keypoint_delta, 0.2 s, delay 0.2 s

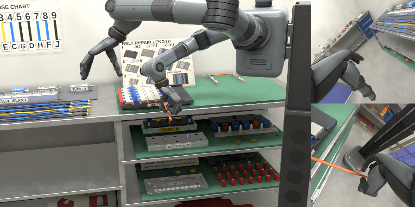R 38 569 1588, -27 96 1, 95 26 -15, 7, tips 17 30 107, 25 63 109, 6 44 75, -13 40 66. L -195 296 1262, 0 100 0, 100 0 4, 96, tips 17 13 122, 29 -106 123, 6 -107 125, -18 -107 121. Base. Camera 598, -1 31 95, 100 3 0

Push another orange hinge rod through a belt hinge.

R500502501495499503503502501t500500501i500500500m500500500r500500499 L500500500 B500500500
